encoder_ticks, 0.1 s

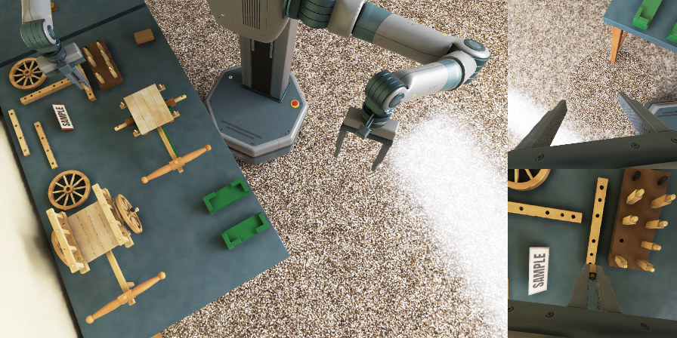R joints 94 72 -94 111 -89 89 -15, 515 -451 82, -1 0 -100, -81 58 1, 12. L joints 112 91 -88 128 90 -100 36, 431 519 220, 28 11 -95, 1 -99 -11, 100. Torso joints 623. Base. Camera 853 395 1136, -28 -14 -95, -43 90 0
3116,2868,973,3312,1036,3061,1873,12,3324,3080,1045,3506,3067,909,2457,100,623,0,0,2048

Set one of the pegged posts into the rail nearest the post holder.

3102,2861,972,3305,1024,3046,1873,0,3323,3081,1044,3506,3066,911,2457,100,624,0,0,2048
